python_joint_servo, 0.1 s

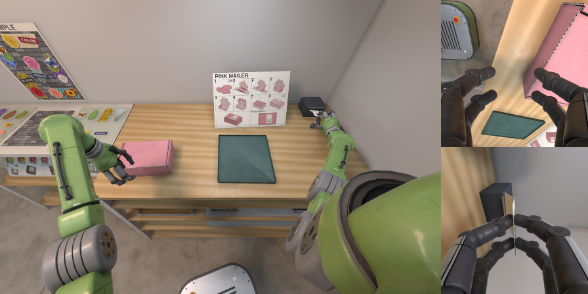R joints 55 21 45 16 87 -30 -76, 596 -748 959, 86 -47 -21, 18 -10 98, 0, tips 18 -6 145, 18 5 145, -18 6 146, -18 -5 146. L joints 7 0 82 34 78 -150 -116, 552 190 984, 5 -24 -97, 100 5 4, 50, tips 18 33 147, 18 -33 146, -18 -33 146, -18 33 147. Torso joints 700. Base. Head -19 50. Camera 105 -28 1543, 61 -21 -77, -32 -95 0
right.servo_j([0.962, 0.360, 0.786, 0.284, 1.519, -0.527, -1.333])
right.gripper.move(0.000)
right.move_thumb(0.018, -0.006, 0.145)
right.move_index(0.018, 0.005, 0.145)
right.move_middle(-0.018, 0.006, 0.146)
right.move_ring(-0.018, -0.005, 0.146)
left.servo_j([0.119, -0.003, 1.428, 0.592, 1.357, -2.625, -2.020])
left.gripper.move(0.050)
left.move_thumb(0.018, 0.033, 0.147)
left.move_index(0.018, -0.033, 0.146)
left.move_middle(-0.018, -0.033, 0.146)
left.move_ring(-0.018, 0.033, 0.147)
torso.move(0.700)
base.move(0.000, 0.000, 0.000)
head.move(-0.329, 0.869)

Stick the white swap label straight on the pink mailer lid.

right.servo_j([0.963, 0.363, 0.782, 0.284, 1.520, -0.527, -1.334])
right.move_thumb(0.018, 0.007, 0.139)
right.move_index(0.018, -0.014, 0.135)
right.move_middle(-0.018, -0.015, 0.135)
right.move_ring(-0.018, 0.014, 0.135)
left.servo_j([0.117, -0.004, 1.429, 0.592, 1.357, -2.625, -2.018])
base.move(0.015, 0.060, -0.052)
head.move(-0.328, 0.869)
